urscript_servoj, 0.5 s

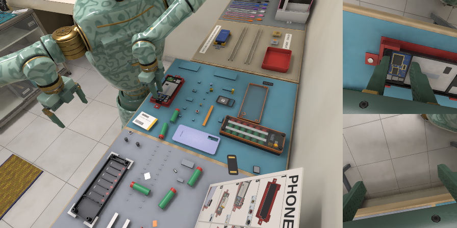R joints 102 90 -66 138 153 -130 67, 342 -359 100, 0 1 -100, -50 87 1, 110. L joints 136 -1 -112 112 128 -76 153, 395 -39 35, 13 4 -99, -48 88 -3, 31. Torso joints 197. Base. Camera 941 -293 610, -56 31 -77, 57 81 -9
servoj([1.7802, 1.5693, -1.1558, 2.4033, 2.6733, -2.2731, 1.1704]) # right
rq_move(0) # right
servoj([2.3708, -0.0114, -1.9493, 1.9498, 2.2314, -1.3235, 2.6760]) # left
rq_move(182) # left
set_torso([0.197])
set_base([0.000, 0.000, 0.0000])

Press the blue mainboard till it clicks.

servoj([1.7804, 1.5685, -1.1556, 2.4034, 2.6741, -2.2740, 1.1720]) # right
servoj([2.3047, 0.0647, -1.9320, 1.8969, 2.3166, -1.3422, 2.5495]) # left
set_base([0.000, 0.000, -0.0003])
